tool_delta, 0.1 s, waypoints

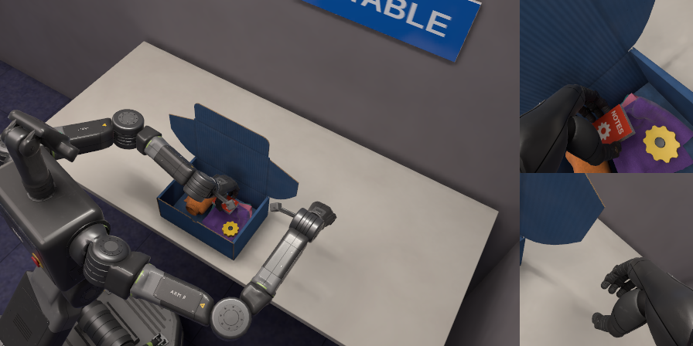R 213 1321 779, 3 100 6, 50 -7 86, 40, tips 14 19 124, 21 74 126, 4 74 125, -13 74 122, -27 77 110. L -51 1408 913, -1 100 0, -59 0 -81, 47, tips 15 -17 124, 22 -79 125, 4 -79 126, -12 -78 121, -28 -76 109. Base. Camera 2297, 3 81 59, 100 -4 0

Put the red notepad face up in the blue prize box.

R500500500500500498501t500500500i500499500m500500500r500500500l500499500 L504494517500501495486t500483497i500510499m499505498r500502500l500500500 B500500500
